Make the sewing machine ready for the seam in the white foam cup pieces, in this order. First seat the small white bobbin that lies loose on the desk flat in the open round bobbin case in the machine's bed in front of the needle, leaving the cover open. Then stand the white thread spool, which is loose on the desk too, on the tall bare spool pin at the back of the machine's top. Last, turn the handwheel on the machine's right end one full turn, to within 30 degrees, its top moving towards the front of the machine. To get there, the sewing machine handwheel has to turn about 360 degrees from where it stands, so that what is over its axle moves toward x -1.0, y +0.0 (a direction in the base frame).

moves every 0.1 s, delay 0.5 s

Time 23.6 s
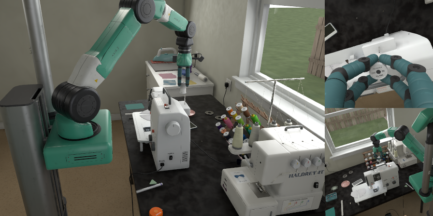C523 R525598562500600500492500400000t519492645i518508645m482508645r482491645e477511509

R500504500
R500502500
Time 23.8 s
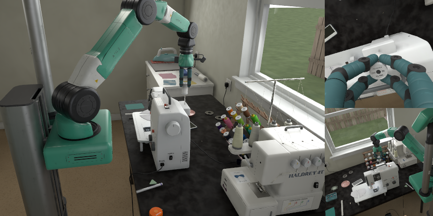C523 R527599562500600500492500400000t519492645i518508645m482508645r482491645e478512509

hold
hold
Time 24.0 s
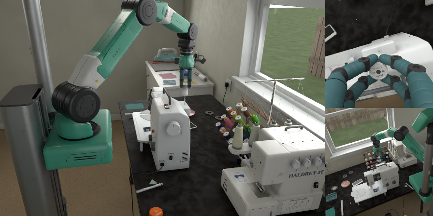C523 R527600562500600500492500400000t519492645i518508645m482508645r482491645e479512509

R500504500
R500509499
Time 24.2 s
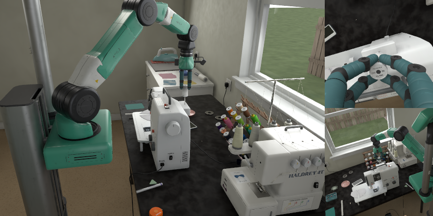C523 R527602562500600500492500400000t519492645i518508645m482508645r482491645e479513509

R500516499
R501519500
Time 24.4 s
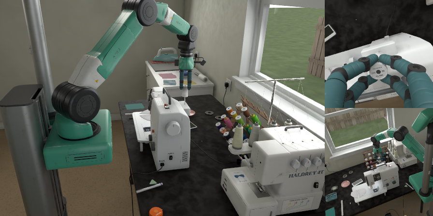C523 R527602562500600500492500400000t519492645i518508645m482508645r482491645e479513510

R500518500
R500515500
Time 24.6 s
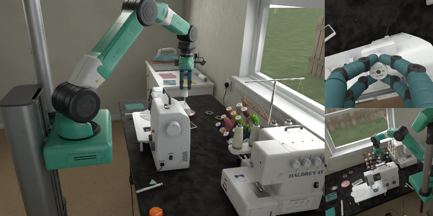C523 R527602562500600500492500400000t519492645i518508645m482508645r482491645e479513510

R500511500
R500507500
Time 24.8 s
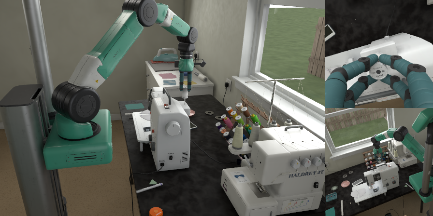C523 R527604562500600500492500400000t519492645i518508645m482508645r482491645e479513510

R500503500
R500501500
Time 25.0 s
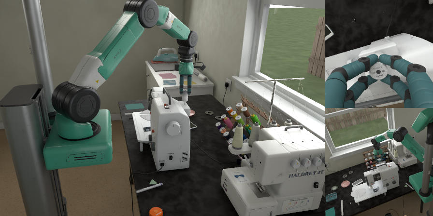C523 R527609562500600500492500400000t519492645i518508645m482508645r482491645e480515511

hold
hold
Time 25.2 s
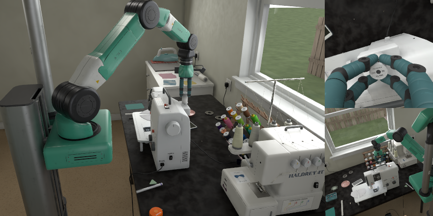C523 R527612562500600500492500400000t519492645i518508645m482508645r482491645e481516511

R500499500t499503498i500492496m500492496r500509496
R500498500t499488502i500509501m500509501r500492501
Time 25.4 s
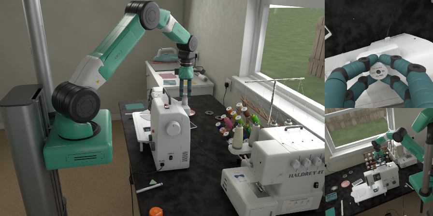C523 R527613562500600500492500400000t519492645i518508645m482508645r482491645e481517512

Rt499471502i500529502m500529502r500472502
R500499500t500468502i500535502m500535502r500466501
R500498500t500476500i500528500m500528501r500473500
R500496499t500489499i500514499m500513499
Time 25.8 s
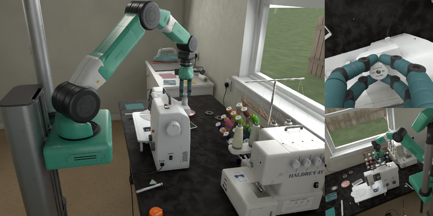C523 R527613562500600500492500400000t519492645i518508645m482508645r482491645e481517512

R501490498501501500500
R503484494502504500500i500501500m500501500
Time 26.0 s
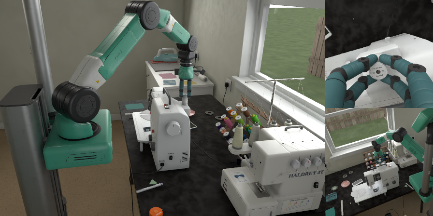C523 R527613562500600500492500400003t519490645i518509645m482509645r482490645e481516512

R506479483506511501500
R508479472509519503500
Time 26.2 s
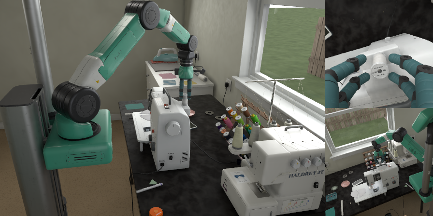C523 R527613562500600500492500400048t518466647i518531647m482531647r482469647e481516512

R507484461511526506500
R504492454512529509500
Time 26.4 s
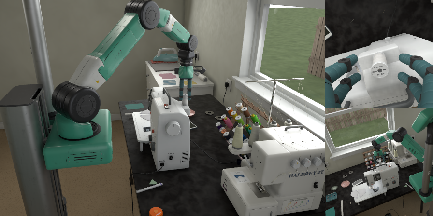C523 R527612562500600500492500400070t518456647i518543647m482543647r482458647e481516511

R498500453511530513500t500501500
R493506455511530517500
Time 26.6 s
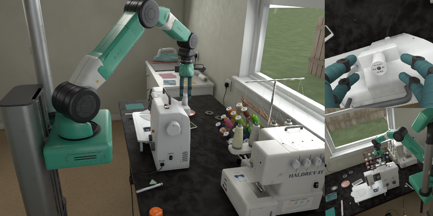C523 R527610561500600501491501400072t518456647i518544646m482544646r482456647e480514510

R489510460510528521500
R487511465511526523500
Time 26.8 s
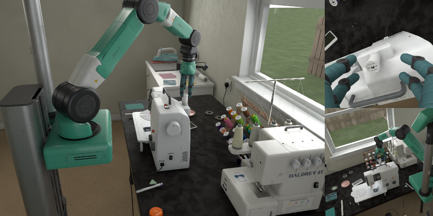C523 R529604556499600508477507403072t518455646i518544646m482544647r482456646e480509504

R487511471511525524500
R488511475511524525500
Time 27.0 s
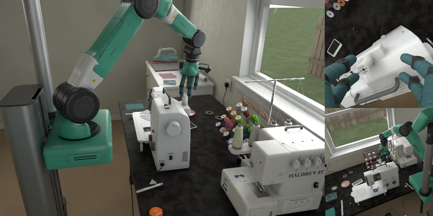C523 R530602549497599514462512408072t518455646i518544646m482544647r482456646e480504495

R491511477510523526500
R494512477509523527500
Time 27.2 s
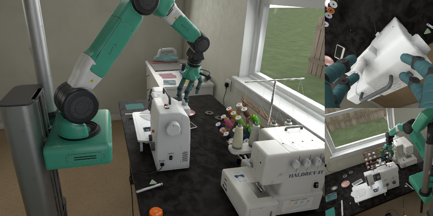C523 R528603537489596527437514424072t518456646i518544646m482544647r482456646e481502488

R494514477506522529500
R493517476505520530500
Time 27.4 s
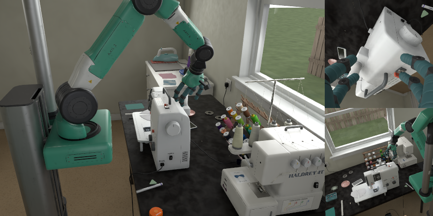C523 R525605530480591537422508438072t518456646i518544646m482544647r482456646e484501482

R493519478504519530500
R492520479503518531500
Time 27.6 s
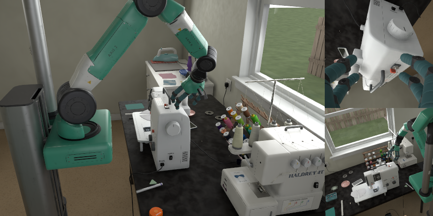C523 R523607525472583548412497453072t518456646i518544646m482544647r482456646e489503477

R491519481504517531500
R491519484505517532500
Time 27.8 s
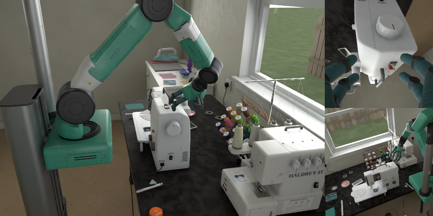C523 R521609521466574559407483468072t518456646i518544646m482544647r482456646e494506472

R492518486506518531500
R493518488507518531500
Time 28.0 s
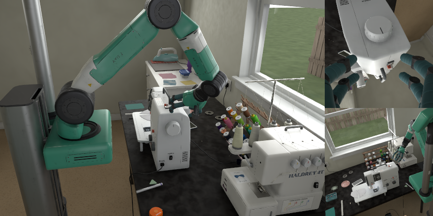C523 R520611517462566565408468478072t518456646i518544646m482544647r482456646e500511467

R495518490507519530500
R496520493508519530500
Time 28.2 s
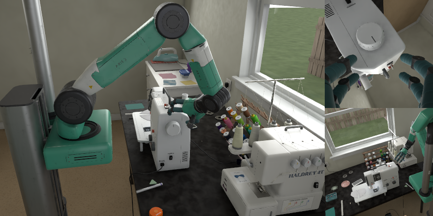C523 R518616512457553574417444492072t518456646i518544646m482544647r482456646e506518463

R497524500508517528500
R496526508506515525500
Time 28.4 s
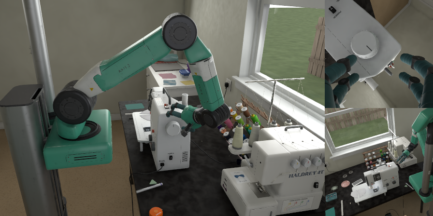C523 R516619509456543579427431497072t518456646i518544646m482544647r482456646e512526457

R495523520503510519500
R494516527501505512500
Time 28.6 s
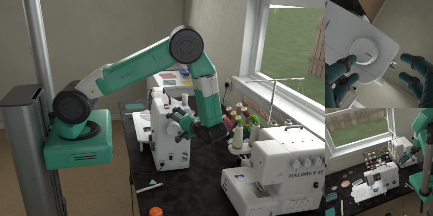C523 R515623506460526588450414503072t518456646i518544646m482544647r482456646e517534452

R494509525500502506500
R496504518
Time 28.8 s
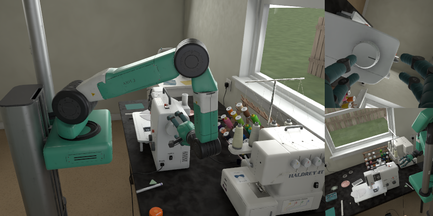C523 R514625505466517593465407504072t518456646i518544646m482544647r482456646e521544447

R498501509
hold
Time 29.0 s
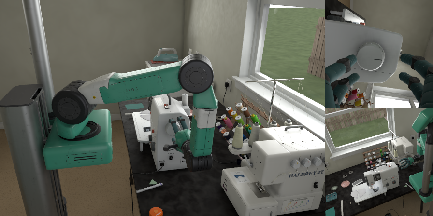C523 R514630506475505597484401501072t518456646i518544646m482544647r482456646e524554446

hold
hold
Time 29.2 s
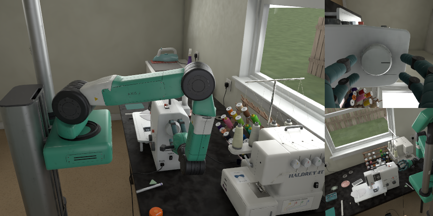C523 R513635512481500598498400500072t518456646i518544646m482544647r482456646e526559450

R500499501t500512500i500488500m500488500r500512500
R500499502
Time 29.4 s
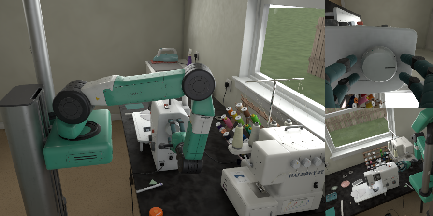C523 R512636516482500598501400500072t518456646i518544646m482544647r482456646e526561454

R499500502t500512500i500488500m500488500r500512500
Rt500506499i500491499m500492499r500508499
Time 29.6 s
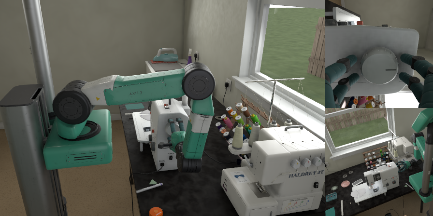C523 R512636517482500598500400500072t518456646i518544646m482544647r482456646e526561455

Rt500521494i500470491m500471491r500528491
Rt500534487i500452479m500453479r500546480
Rt500538484i500448474m500448474r500550475
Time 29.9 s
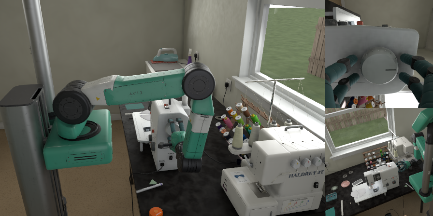C523 R512636517482500598500400500066t518459647i518542647m482542647r482458647e526560455

R500500500500500499500m500449475r500549476
R499500500501500494500m500450475
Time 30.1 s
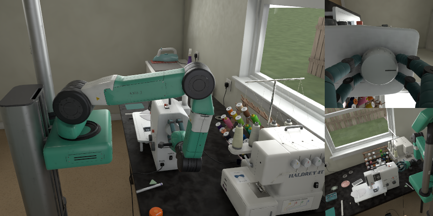C523 R512636517482500598500400500055t518465647i518536647m482536647r482465647e526560455

R499500500503500486500i500448474r500547477
R499500500505500476500
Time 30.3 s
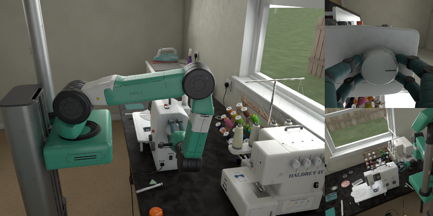C523 R512636517482500598500400500053t518466646i518535646m482534646r482467646e526560455

R499500500506500466500
R499500500508500456500
R499500500509499449500
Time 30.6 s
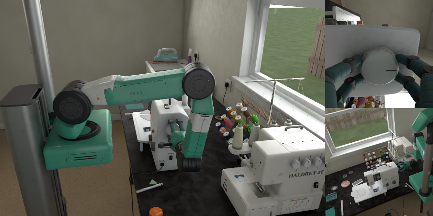C523 R512636517482500598500400500052t519467646i518535646m482533646r482468646e526560456

R499500500510499445500
R499501500510500445500
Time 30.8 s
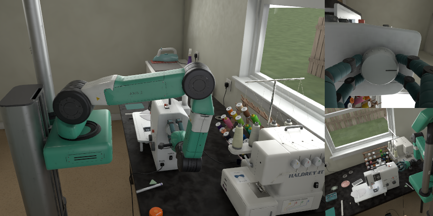C523 R512636517482500598491400499052t519467646i518535646m482533646r482468646e526561456

R499501499510500446500
R499501500510500446500
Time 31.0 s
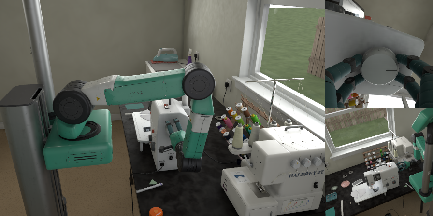C523 R512636517482500598469405494052t519467646i518535646m482533646r482468646e526560456

R500502500510500445500
R500502500510500445500
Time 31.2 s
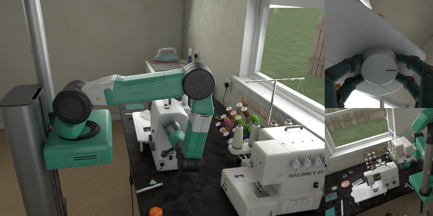C523 R512636517482500598438422489052t519467646i518535646m482533646r482468646e526560456

R500502500509500445500
R501502500509500445500
